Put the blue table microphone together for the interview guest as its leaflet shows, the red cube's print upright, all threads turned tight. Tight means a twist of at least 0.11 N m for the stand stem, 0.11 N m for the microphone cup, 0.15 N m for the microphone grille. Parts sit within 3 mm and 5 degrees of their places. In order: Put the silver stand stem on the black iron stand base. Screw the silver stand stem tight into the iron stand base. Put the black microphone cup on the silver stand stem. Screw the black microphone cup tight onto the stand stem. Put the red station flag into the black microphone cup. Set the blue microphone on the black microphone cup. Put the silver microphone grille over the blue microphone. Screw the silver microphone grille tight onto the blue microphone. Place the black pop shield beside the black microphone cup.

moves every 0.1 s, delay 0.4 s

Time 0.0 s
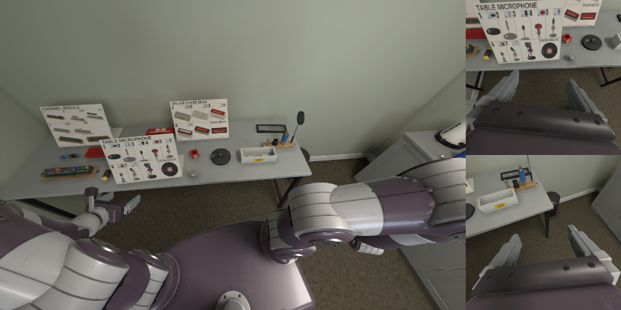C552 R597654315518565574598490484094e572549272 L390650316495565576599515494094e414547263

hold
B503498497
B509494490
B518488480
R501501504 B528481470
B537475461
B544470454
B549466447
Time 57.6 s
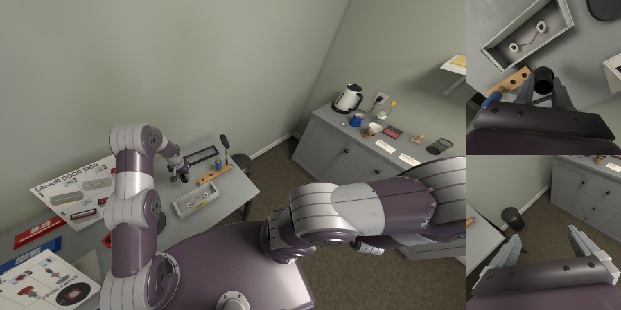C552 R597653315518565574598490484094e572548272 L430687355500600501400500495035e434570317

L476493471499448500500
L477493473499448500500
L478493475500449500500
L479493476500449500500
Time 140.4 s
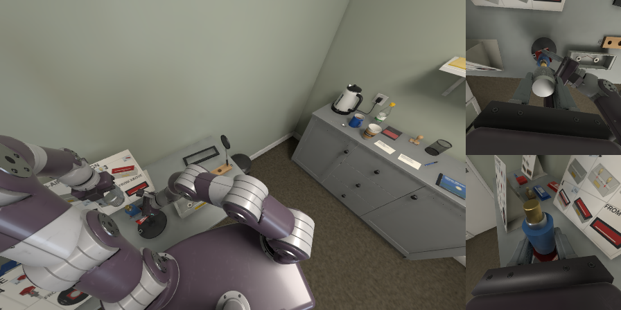C552 R385683308414545476474501597044e472601305 L389641309500600500589500547043e426537272

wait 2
L502509500
L502519500500500499500
L501523500
L500520500
L501517500501500500500
L502515499
L502514499
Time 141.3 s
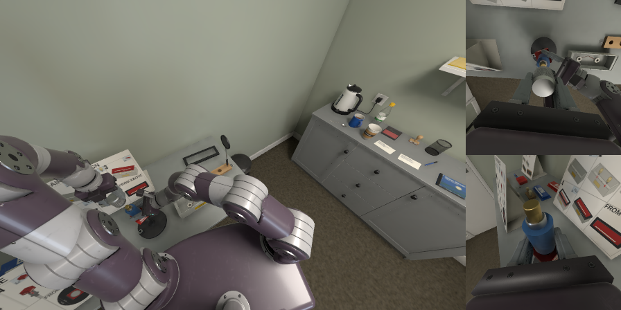C552 R385683308414545476474501597044e472601306 L389646310501600499588499547043e422539275

L502514499
L502513500
L501511500
L501507499
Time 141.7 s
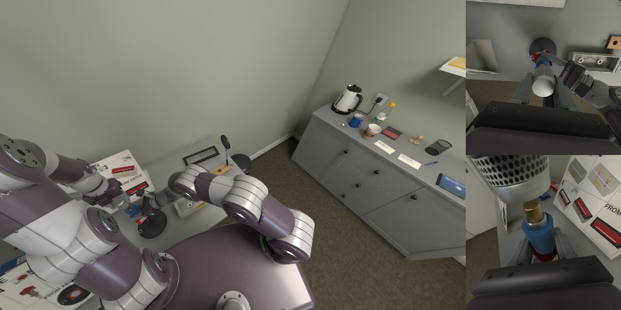C552 R385683308414545476474501597044e472601306 L389654310501600500589499547043e419541279

hold
hold
hold
hold
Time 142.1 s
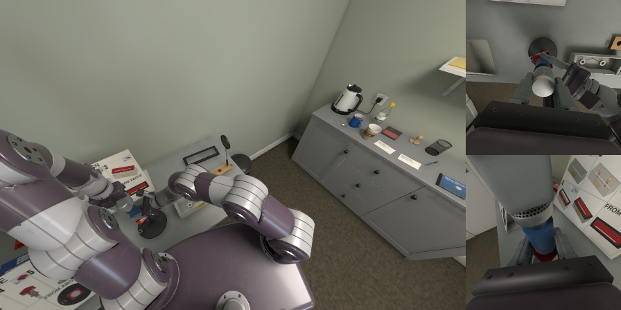C552 R385683308414545476474501597044e472601305 L389659310501600500588499547043e416544282

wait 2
L501499500
L500500500
hold
L501501500
L501502500
L501502499
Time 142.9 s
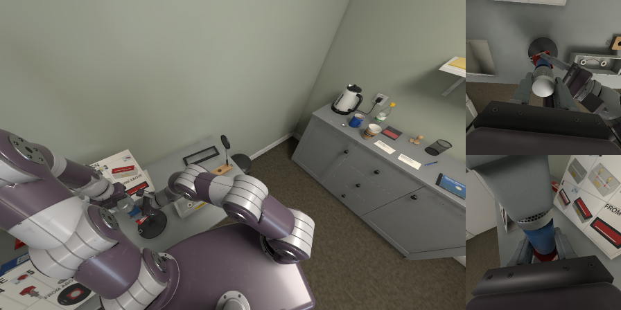C552 R385683308414545476474501597044e472601306 L389660310501600500588499547043e416544282

L501502499
L502502499
hold
hold
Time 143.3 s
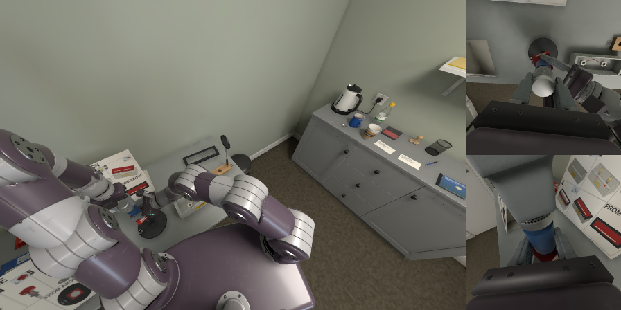C552 R385683308414545476474501597044e472601305 L388661310501600500588499547043e415545282

hold
L501499500
L501500500
L501501499
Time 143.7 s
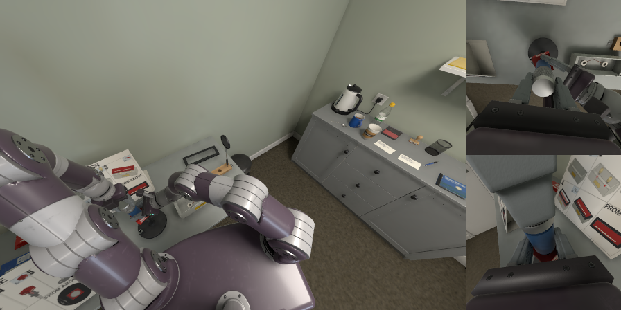C552 R385683308414545476474501597044e472601306 L388662310501600500588499547043e415545283

L501501499500504500500
L502500500500523500500
L502499500501544500500
L501499500501555500500
R501499499 L501499500501556500500
L501499500500556501500
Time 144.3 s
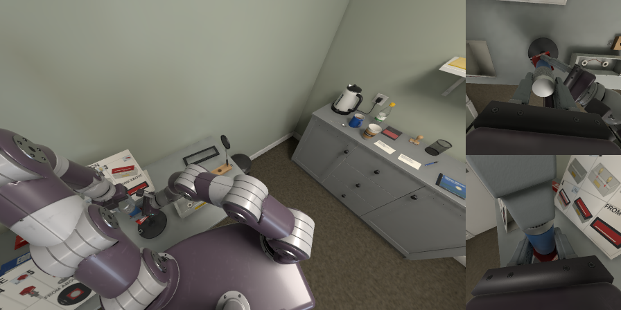C552 R385683308414545476474501597044e472601306 L388662310501600500591499542043e414545283

L501499500500557501500
L501499500501557501500
L501499500501557501500
L501499500501557501500
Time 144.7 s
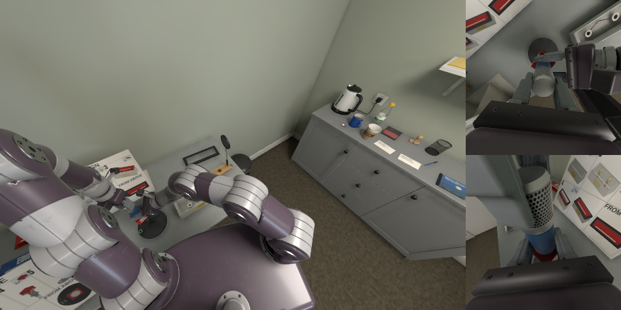C552 R385683308414545476474501597044e472601306 L388663310501600500594499466043e414545283

L501499500501557501500
L501499500501557501500
L501499500501557501500
L501499500501556501500
